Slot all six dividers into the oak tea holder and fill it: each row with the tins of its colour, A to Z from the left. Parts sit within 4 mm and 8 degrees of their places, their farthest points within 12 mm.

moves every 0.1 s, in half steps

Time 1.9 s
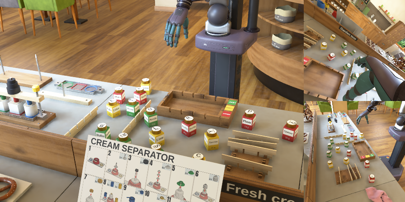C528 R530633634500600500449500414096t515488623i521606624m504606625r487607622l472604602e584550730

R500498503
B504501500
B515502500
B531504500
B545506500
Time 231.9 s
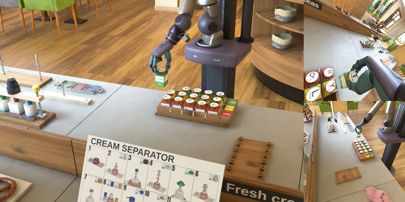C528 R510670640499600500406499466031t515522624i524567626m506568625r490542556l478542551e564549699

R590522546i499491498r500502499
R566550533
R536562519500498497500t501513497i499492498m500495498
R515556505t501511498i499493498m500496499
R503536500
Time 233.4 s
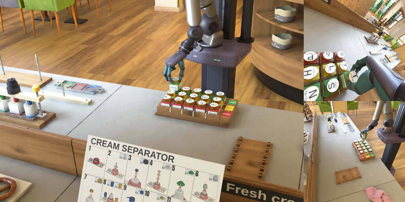C528 R524687647500600498407499464031t515521624i524567626m506568625r490543556l478542551e541554693

R501544502
R501546502
R500542500
R500530500
R500516503
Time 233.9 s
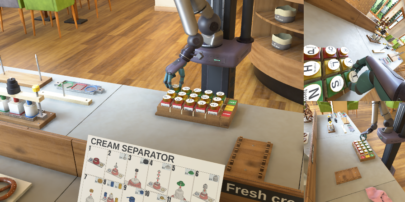C528 R524696647499600498407499463031t515521624i524567626m506568625r490543556l478542551e522565685

R500506503
hold
Rt501513497i499492498m500495498
Rt501514497m500494498
Rt501511498i499493498m500495498
R501500502t500504500i500498500m500498500
R501498502t500499500i500501500m500501500
R501496502t500497500i500503500m500504500
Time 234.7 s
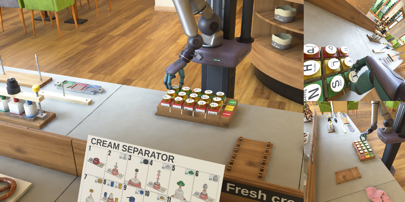C528 R524697647499600498407499463034t515520625i524568626m506569626r490543556l478542551e521566684

R501494502t500495500i500505500m500505500
R501486502t500487500i500516500m500514500r500498504l501498502e519484515
R501474502t500491500i500514500l500499503e538472525
R500458503t500495500i499508500r500498507l500498506
R498442501r500500504l500499503
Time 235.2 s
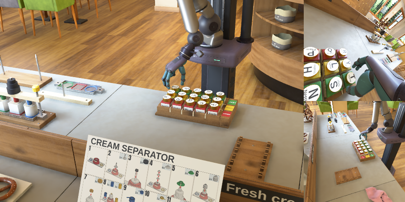C528 R524692647499600498407498463059t515510625i524583626m506583626r490541562l478540556e527561688

R500428503t500501500r500500504e654430565
R501420504l501500502
R501418504502502499500r500500502
R501426502r500500502
R500432497500500500500r500499501l500500502
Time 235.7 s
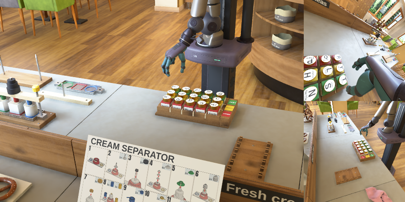C528 R524675647499600499407499464058t515510625i523583626m506584626r490541565l479539558e569549700

R500438497i500500499r500499501e638512534
R499440498e596516546
R500444500
R500454500499500498500
R501472502
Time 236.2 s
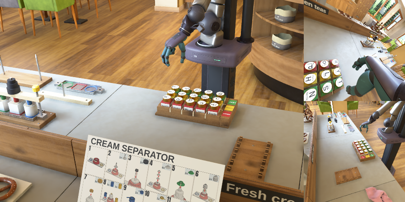C528 R524663647499600498407498464058t515510625i523583625m506584625r490540566l478539560e591552709

hold
hold
hold
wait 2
R497502503
hold
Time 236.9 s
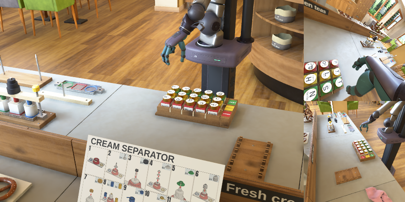C528 R524662647499600498407498464058t515510625i523583625m506584625r490540566l478539560e592552711

R496502501
hold
hold
hold
hold
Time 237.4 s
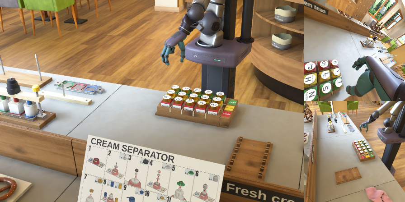C528 R523663647499600498407498464058t515510625i523583625m506584625r490540566l478539560e591552710

hold
hold
hold
hold
hold
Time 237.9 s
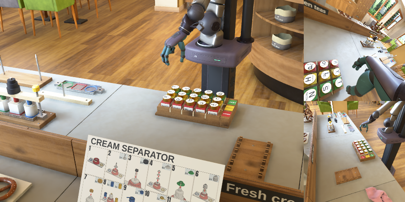C528 R523663647499600498407498464058t515510625i523583625m506584625r490540566l478539560e591552710

done
